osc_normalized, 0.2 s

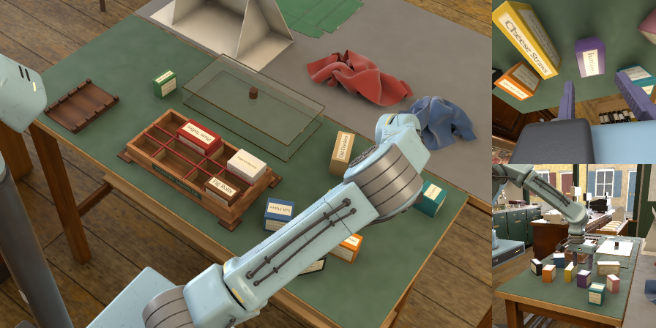R 634 -87 97, -1 0 -100, 99 -14 -1, 56. Base. Camera -264 -338 1219, 53 37 -76, 60 -80 3

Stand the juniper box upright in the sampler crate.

[0.010, -0.013, 0.001, 0.000, 0.000, 0.000, -0.55, 0.000, 0.000, 0.000]
